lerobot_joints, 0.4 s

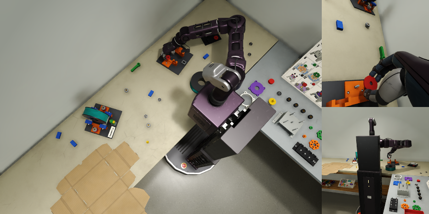R joints 83 60 -103 107 92 -37 -18, 468 -155 93, 0 0 -100, 49 87 1, 23, tips 13 21 104, 20 57 105, 5 56 105, -8 35 47, -18 35 42. Torso joints 690. Base. Camera -6 358 1305, 21 -20 -96, -70 -71 -1
{"j1.pos": 82.6, "j2.pos": 59.7, "j3.pos": -102.7, "j4.pos": 107.2, "j5.pos": 91.5, "j6.pos": -36.8, "j7.pos": -18.1, "grip.pos": 28, "thumb_x.pos": 12.9, "thumb_y.pos": 21.3, "thumb_z.pos": 104.2, "index_x.pos": 20.0, "index_y.pos": 57.3, "index_z.pos": 105.3, "middle_x.pos": 4.8, "middle_y.pos": 55.7, "middle_z.pos": 104.8, "ring_x.pos": -8.1, "ring_y.pos": 35.4, "ring_z.pos": 46.9, "little_x.pos": -18.4, "little_y.pos": 35.1, "little_z.pos": 42.3, "t1.pos": 690.3, "forward.pos": 0.0, "left.pos": 0.0, "turn_left.pos": 0.0}

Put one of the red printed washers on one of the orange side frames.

{"j1.pos": 80.6, "j2.pos": 59.8, "j3.pos": -104.2, "j4.pos": 113.3, "j5.pos": 62.1, "j6.pos": -35.6, "j7.pos": 22.3, "grip.pos": 10, "thumb_x.pos": 14.6, "thumb_y.pos": 36.4, "thumb_z.pos": 99.9, "index_x.pos": 18.8, "index_y.pos": 48.8, "index_z.pos": 103.2, "middle_x.pos": 4.7, "middle_y.pos": 49.2, "middle_z.pos": 102.7, "ring_x.pos": -8.3, "ring_y.pos": 34.7, "ring_z.pos": 47.7, "little_x.pos": -18.1, "little_y.pos": 35.1, "little_z.pos": 42.2, "t1.pos": 691.5, "forward.pos": 0.0, "left.pos": -0.1, "turn_left.pos": 0.0}
